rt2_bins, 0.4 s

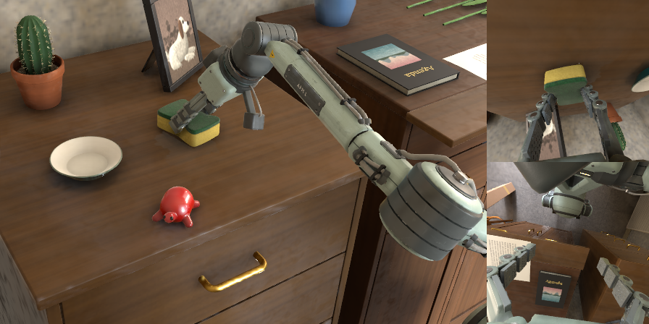R 331 34 183, 0 0 -100, 0 100 0, 116. L 625 518 29, 60 15 -79, -24 97 1, 47. Camera -159 981 592, 65 -48 -58, -56 -83 5

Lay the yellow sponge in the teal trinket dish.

0 128 128 128 128 128 128 0 129 127 128 128 128 128 156
